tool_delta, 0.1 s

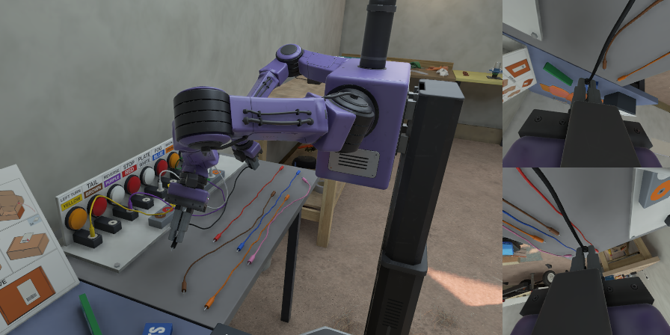R 28 524 1241, 28 81 51, -77 -12 62, 9. L -160 525 780, -22 80 -55, 97 16 -17, 8. Base. Camera 634, 2 40 92, 100 -4 0

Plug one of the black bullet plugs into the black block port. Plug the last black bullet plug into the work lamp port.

R479540467503519511491 L525501437496518487492 B500500500
